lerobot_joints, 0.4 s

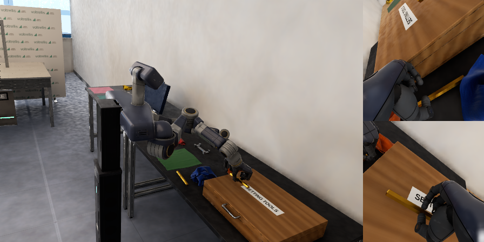R joints -35 100 99 108 -59 -70 -82, 501 -294 1003, 0 0 -100, 100 0 0, 2, tips 19 34 107, 20 57 108, 6 45 63, -10 43 56, -22 41 51. L joints 1 72 -70 39 94 -65 -57, 596 -68 903, 0 0 -100, -9 100 0, 13, tips 17 -27 107, 17 -67 108, 6 -43 75, -10 -40 66, -22 -39 60. Torso joints 598. Base. Camera -368 -1324 1799, 41 84 -35, 91 -41 8
{"right_j1.pos": -35.4, "right_j2.pos": 99.5, "right_j3.pos": 98.6, "right_j4.pos": 108.4, "right_j5.pos": -58.9, "right_j6.pos": -70.0, "right_j7.pos": -81.9, "right_grip.pos": 2, "right_thumb_x.pos": 18.8, "right_thumb_y.pos": 33.6, "right_thumb_z.pos": 107.4, "right_index_x.pos": 19.9, "right_index_y.pos": 56.6, "right_index_z.pos": 108.3, "right_middle_x.pos": 6.3, "right_middle_y.pos": 45.1, "right_middle_z.pos": 63.0, "right_ring_x.pos": -10.5, "right_ring_y.pos": 42.7, "right_ring_z.pos": 56.3, "right_little_x.pos": -21.9, "right_little_y.pos": 41.4, "right_little_z.pos": 51.3, "left_j1.pos": 1.0, "left_j2.pos": 71.6, "left_j3.pos": -70.1, "left_j4.pos": 38.6, "left_j5.pos": 93.7, "left_j6.pos": -65.0, "left_j7.pos": -57.5, "left_grip.pos": 14, "left_thumb_x.pos": 17.2, "left_thumb_y.pos": -26.8, "left_thumb_z.pos": 106.6, "left_index_x.pos": 17.2, "left_index_y.pos": -67.0, "left_index_z.pos": 108.0, "left_middle_x.pos": 6.1, "left_middle_y.pos": -43.4, "left_middle_z.pos": 74.5, "left_ring_x.pos": -10.0, "left_ring_y.pos": -40.5, "left_ring_z.pos": 65.7, "left_little_x.pos": -21.6, "left_little_y.pos": -39.1, "left_little_z.pos": 60.1, "t1.pos": 597.9, "forward.pos": 0.0, "left.pos": 0.0, "turn_left.pos": 0.0}

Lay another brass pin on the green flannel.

{"right_j1.pos": -35.4, "right_j2.pos": 99.6, "right_j3.pos": 98.5, "right_j4.pos": 108.4, "right_j5.pos": -59.0, "right_j6.pos": -70.1, "right_j7.pos": -81.9, "right_grip.pos": 0, "right_thumb_x.pos": 19.4, "right_thumb_y.pos": 40.8, "right_thumb_z.pos": 104.0, "right_index_x.pos": 20.4, "right_index_y.pos": 49.2, "right_index_z.pos": 103.9, "right_middle_x.pos": 6.3, "right_middle_y.pos": 45.1, "right_middle_z.pos": 63.0, "right_ring_x.pos": -10.7, "right_ring_y.pos": 43.0, "right_ring_z.pos": 56.1, "right_little_x.pos": -21.2, "right_little_y.pos": 40.9, "right_little_z.pos": 51.9, "left_j1.pos": -1.4, "left_j2.pos": 67.8, "left_j3.pos": -68.8, "left_j4.pos": 33.3, "left_j5.pos": 93.2, "left_j6.pos": -61.9, "left_j7.pos": -62.8, "left_grip.pos": 14, "left_thumb_x.pos": 17.2, "left_thumb_y.pos": -26.6, "left_thumb_z.pos": 106.7, "left_index_x.pos": 17.7, "left_index_y.pos": -67.4, "left_index_z.pos": 107.2, "left_middle_x.pos": 6.1, "left_middle_y.pos": -43.5, "left_middle_z.pos": 74.5, "left_ring_x.pos": -10.1, "left_ring_y.pos": -40.5, "left_ring_z.pos": 65.5, "left_little_x.pos": -21.6, "left_little_y.pos": -39.2, "left_little_z.pos": 59.5, "t1.pos": 598.0, "forward.pos": -0.1, "left.pos": -0.2, "turn_left.pos": 0.0}
